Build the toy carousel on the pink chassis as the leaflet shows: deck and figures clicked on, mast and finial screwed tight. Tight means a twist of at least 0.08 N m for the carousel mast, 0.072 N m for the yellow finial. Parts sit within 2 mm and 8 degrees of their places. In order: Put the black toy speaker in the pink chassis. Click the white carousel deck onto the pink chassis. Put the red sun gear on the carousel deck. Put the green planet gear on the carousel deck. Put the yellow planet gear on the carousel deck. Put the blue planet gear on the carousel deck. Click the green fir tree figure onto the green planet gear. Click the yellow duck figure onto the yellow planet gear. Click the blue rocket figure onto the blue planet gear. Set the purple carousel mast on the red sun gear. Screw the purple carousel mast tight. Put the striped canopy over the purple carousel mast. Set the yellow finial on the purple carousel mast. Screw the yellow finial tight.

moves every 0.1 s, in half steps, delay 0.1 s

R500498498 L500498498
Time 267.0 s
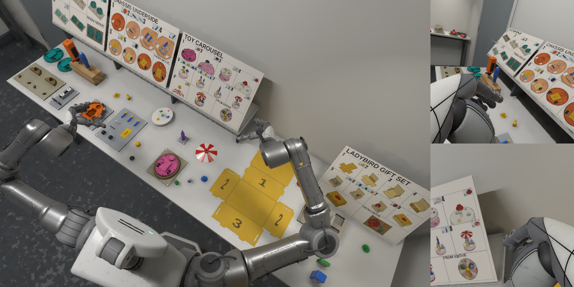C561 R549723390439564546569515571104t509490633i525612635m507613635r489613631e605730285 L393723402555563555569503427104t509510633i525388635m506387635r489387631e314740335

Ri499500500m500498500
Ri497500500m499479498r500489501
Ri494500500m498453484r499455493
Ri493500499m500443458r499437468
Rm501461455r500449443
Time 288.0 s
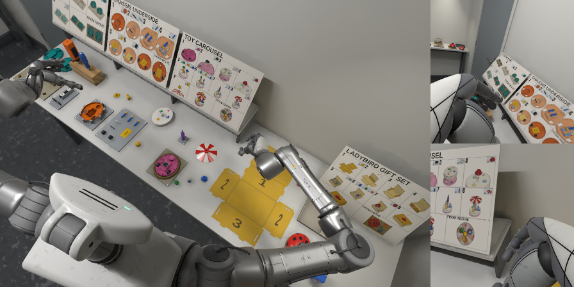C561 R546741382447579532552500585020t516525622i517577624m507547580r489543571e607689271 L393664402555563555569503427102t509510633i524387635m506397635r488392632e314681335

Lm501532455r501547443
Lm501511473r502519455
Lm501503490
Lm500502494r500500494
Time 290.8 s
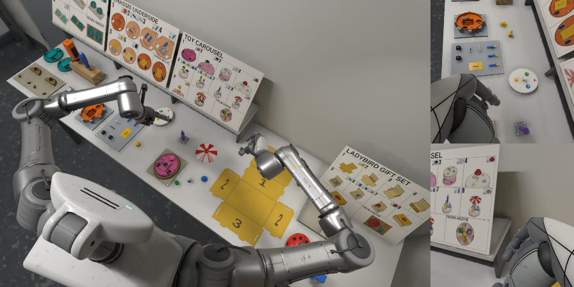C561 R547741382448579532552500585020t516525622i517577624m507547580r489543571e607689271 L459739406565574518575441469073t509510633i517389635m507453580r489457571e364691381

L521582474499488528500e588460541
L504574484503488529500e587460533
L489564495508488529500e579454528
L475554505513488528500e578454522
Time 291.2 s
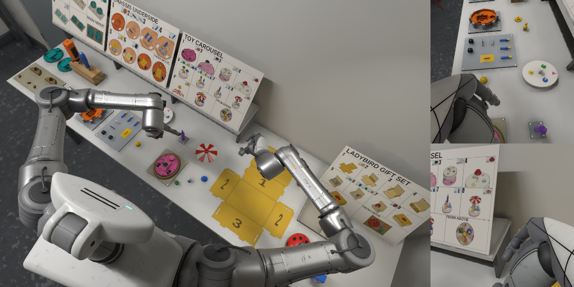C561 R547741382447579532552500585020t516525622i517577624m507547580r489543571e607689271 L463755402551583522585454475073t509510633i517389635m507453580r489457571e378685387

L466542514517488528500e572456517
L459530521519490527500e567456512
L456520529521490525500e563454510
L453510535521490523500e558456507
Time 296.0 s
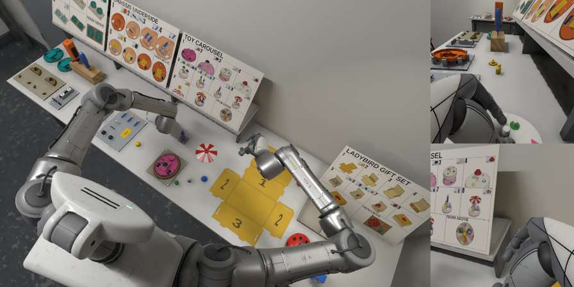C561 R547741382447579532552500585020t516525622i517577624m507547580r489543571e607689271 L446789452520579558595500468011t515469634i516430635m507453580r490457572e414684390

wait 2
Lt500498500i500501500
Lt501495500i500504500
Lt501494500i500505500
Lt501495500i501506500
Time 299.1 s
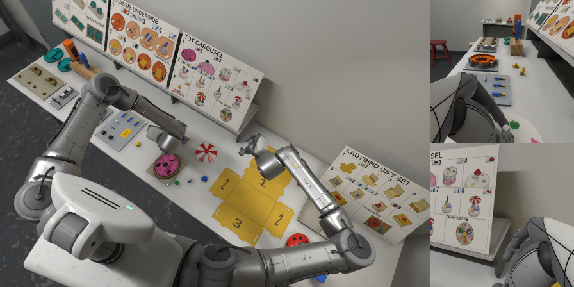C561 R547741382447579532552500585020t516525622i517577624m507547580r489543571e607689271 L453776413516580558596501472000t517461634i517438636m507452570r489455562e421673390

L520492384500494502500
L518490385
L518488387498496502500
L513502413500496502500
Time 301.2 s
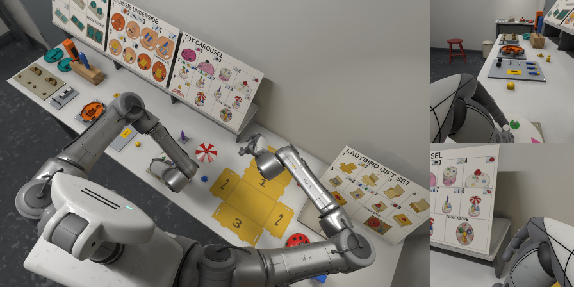C561 R547741381447579532552500585020t516525622i517577624m507547580r489543571e607689271 L459782379512581558597502477000t517461634i517438636m507452570r489455562e435687384

L498506498
L498506498
hold
hold
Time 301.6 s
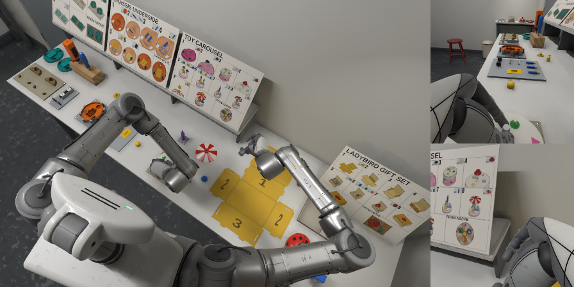C561 R547741381447579532552500585020t516525622i517577624m507547580r489543571e607689271 L459783379512581558597502477000t517461634i517438636m507452570r489455562e435688384

Lt500495499i501505498
Lt500498500i500502500
Lt500501500i500499500
hold
Lt500501500i500499500
Lt500501500i500499500
Lt499503500i499497500
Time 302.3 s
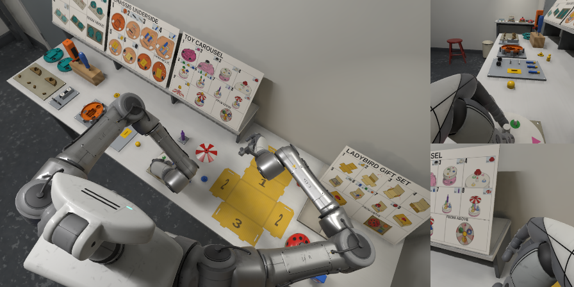C561 R547741382447579532552500585020t516525622i517577624m507547580r489543571e607689271 L459783379512581558597502477003t516463634i517437636m507452570r489455562e435688384

Lt499505499i499494499m500500502r500501503
Lt499504500i499495500m500501505r500501505
Lt500502500m500500505r501501506
L498500500m500501507r501501505
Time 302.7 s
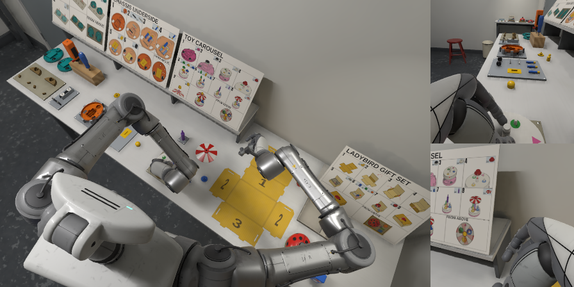C561 R547741381447579532552500585020t516525622i517577624m507547580r489543571e607689271 L459783379512581558597502477010t516468634i517431635m507452574r489456566e435688384

L498508500m500501504
L498514498m499501504r500500502
L496516498
L496514498
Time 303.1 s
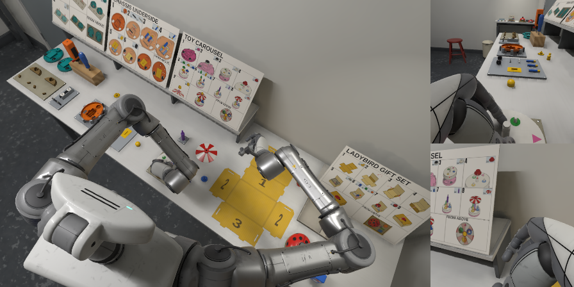C561 R547741381447579532552500585020t516525622i517577624m507547580r489543571e607689271 L459785379512580558597502478009t516467634i516431636m507454579r490457571e436690383

L496516500
L496520500m500499500
L494522499i500501500
L494524499
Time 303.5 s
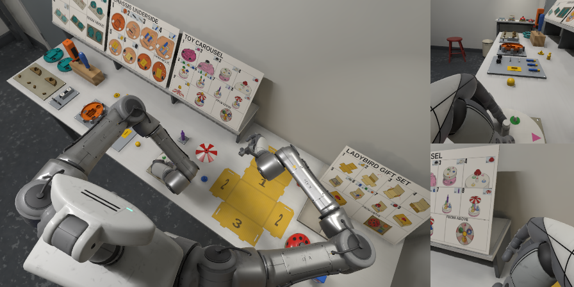C561 R547741381447579533552500585020t516525622i517577624m507547580r489543571e607689271 L460786379513580559598501478008t516466633i517430636m506453580r489456571e436690383

Lt499503501i499502499
Lt499503502
hold
Lt499501501i500504499
Lt500499500i501506499m500500499r500500499
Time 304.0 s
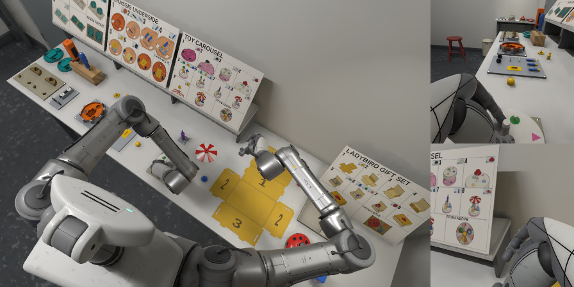C561 R547741381447579532552500585020t516525622i517577624m507547580r489543571e607689271 L460786379513580559597500478007t516465634i516431635m507453580r489456571e435690383

L492512501t499502500i500502499
L490500501t499505501i500497501m500501500r500500501
L492498501t499507501i500494501m500500501r500500501
Lt499506501i499494501
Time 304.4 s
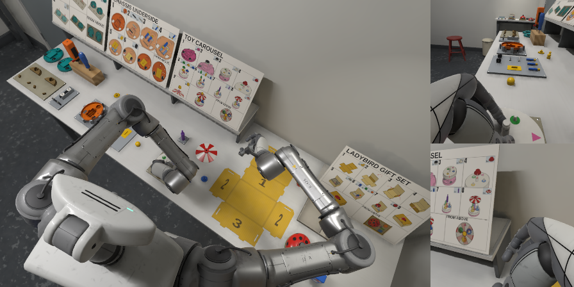C561 R547741382447579532552500585020t516525622i517577624m507547580r489543571e607689271 L459785379513580558597500478007t516467634i517433635m507453579r489456570e435690383

L499492496
L499482494t499505501
L499470494t500502500i500499500
L495462491
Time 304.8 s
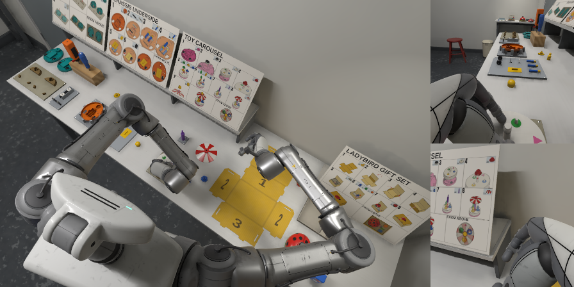C561 R546741381447579532552500585020t516525622i517577624m507547580r489543571e607689271 L459784379512581558597501477016t515472635i516428636m507453580r489456571e435689383

L494454485t500499500e516454502
L496454485t500499500e527448497
L497468490e523464495
hold
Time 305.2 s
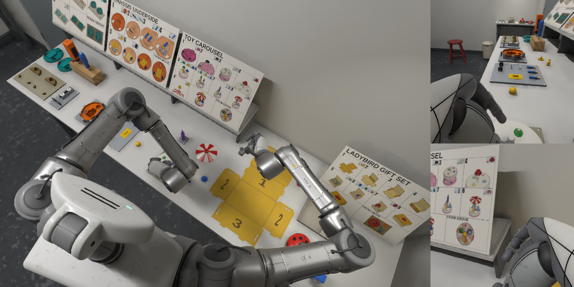C561 R547741381447579532552500585020t516525622i517577624m507547580r489543571e607689271 L459774376512581558597502477016t515472634i516427636m507453580r489456571e439679384

L496498498500500500500
hold
L498500500
L498494504500502500500
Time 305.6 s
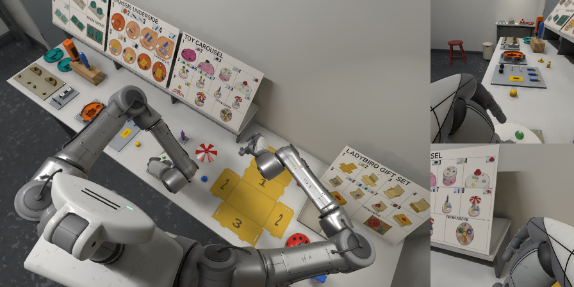C561 R547741382447579532552500585020t516525622i517577624m507547580r489543571e607689271 L458774376512581558597502477016t515472634i516427636m507453580r489456571e439678384

L493462523500510500500
L488428545500520498500
L485408557500524498500
L482406560502524498500
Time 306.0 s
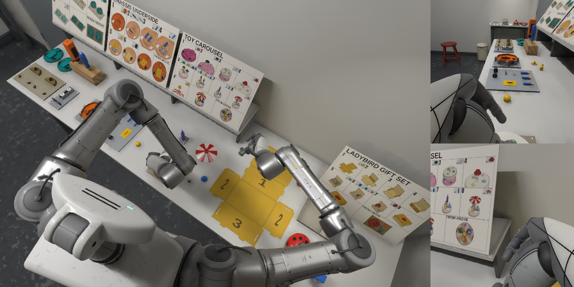C561 R547741381447579532552500585020t516525622i517577624m507547580r489543571e607689271 L458766381517581557595501470016t515472634i516427636m507453580r489456571e435669386

L484406561502524498500
L487406559502524498500
L485406559502524500500
L485406559500524500500
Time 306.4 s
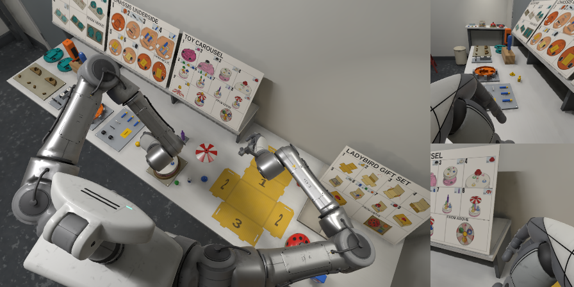C561 R547741382447579532552500585020t516525622i517577624m507547580r489543571e607689271 L455744395529580553588500452016t515472634i516427636m507453580r489456571e418641386

L484406561500526498500e411400473
L484406561502526498500e407410468
L484406561502524498500e402422462
L485412555500522498500e406438460
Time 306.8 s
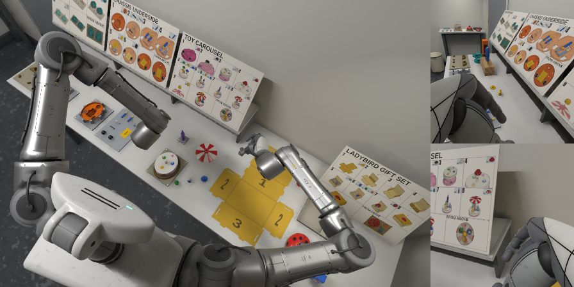C561 R547741381447579532552500585020t516525622i517577624m507547580r489543571e607689271 L454727406537579548579500438016t515472634i516427636m507453580r489456571e403625382

L490444535500514498500
L495476511
hold
L500500498502500500500
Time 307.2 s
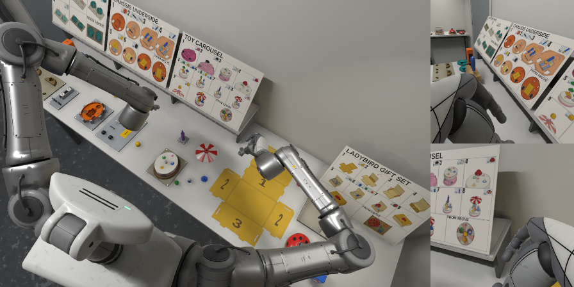C561 R546741381447579532552500585020t516525622i517577624m507547580r489543571e607689271 L452715414543579544572500430016t515472634i516427636m507453580r489456571e390616376

hold
hold
hold
hold
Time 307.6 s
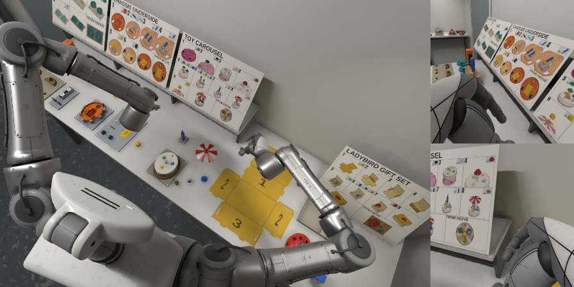C561 R547741382447579532552500585020t516525622i517577624m507547580r489543571e607689271 L452716414543579544572500430016t515472634i516427636m507453580r489456571e390617376

L496500500
hold
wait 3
Rt499497503i499504504
Rt497488510i498515510
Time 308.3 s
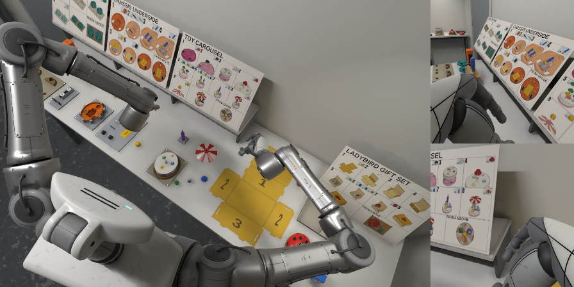C561 R547741381447579532552500585020t516525622i517577624m507547580r489543571e607689271 L452716414543579544572500430016t515472634i516427636m507453580r489456571e390617376

Rt495475512i499527511
Rt495472507i501527505
Rt496478501
Ri501507498
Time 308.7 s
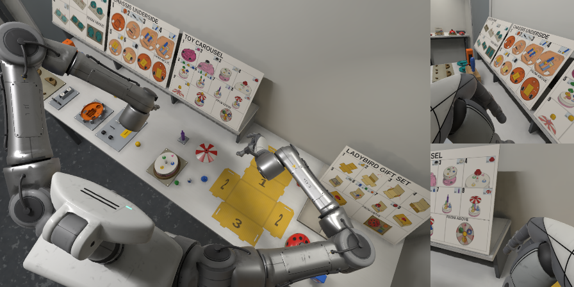C561 R547741381447579532552500585059t510501635i515605636m507547580r489543571e607689271 L452716414543579544572500430016t515472634i516427636m507453580r489456571e390617376

Ri500503499
hold
hold
hold
R496504498496504503500
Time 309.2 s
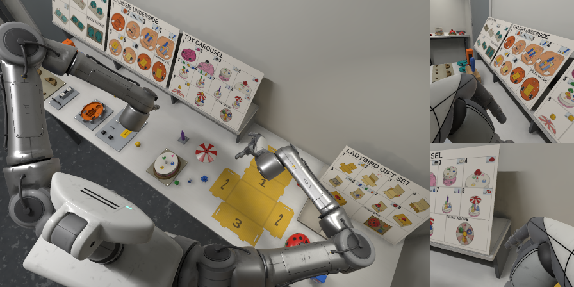C561 R547741381447579532552500585073t509490633i516612634m507547580r489543571e607689271 L452716414543579544572500430016t515472634i516427636m507453580r489456571e390617376

R493516493491510507500e497508512
R491532489484516512500e496502520
R490546485476522515500e494498530
R490560481470532518500e496492536
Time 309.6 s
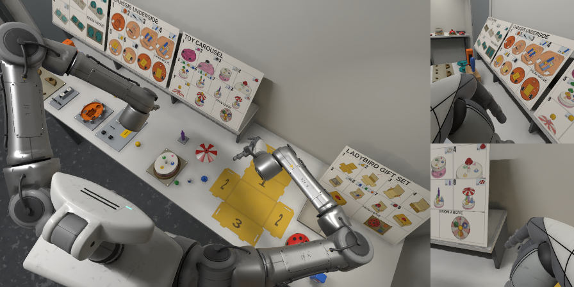C561 R545746380445578530559510580073t509490633i516612634m507547580r489543571e606689272 L452716414543579544572500430016t515472634i516427636m507453580r489456571e390617376

R495572473464540518500e492488545
R502578464460550517500e492484547
R511580457458558511500e489484553
R526580449459564505500e487478557
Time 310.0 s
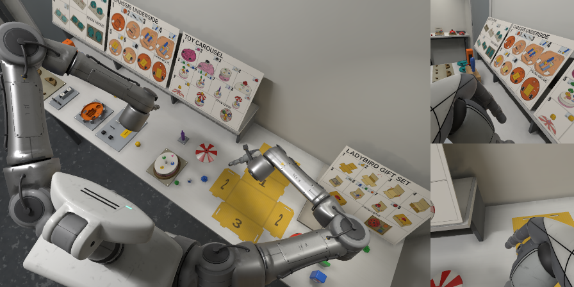C561 R546764373444578528579540546073t509490633i516612634m507547580r489543571e605686282 L452716414543579544572500430016t515472634i516427636m507453580r489456571e390617376

R544574441464570498500e485470559
R560566435469576488500e483470558
R577552433475578477500e480466562
R589534430482578470500e478464560
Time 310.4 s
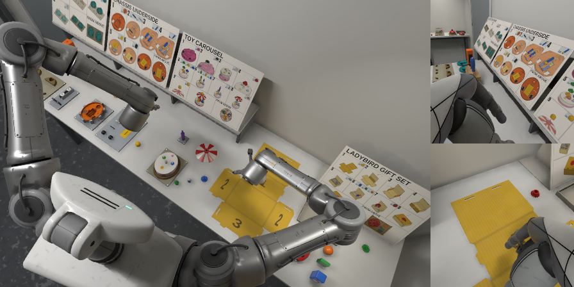C561 R557777362461586534591542498073t509490633i516612634m507547580r489543571e603681290 L452716414543579544572500430016t515472634i516427636m507453580r489456571e390617376

R597514433489574462500e481464552
R603498436497568457500e480464550
R600484440503562456500e480464546
R593470449507552457500e481466542
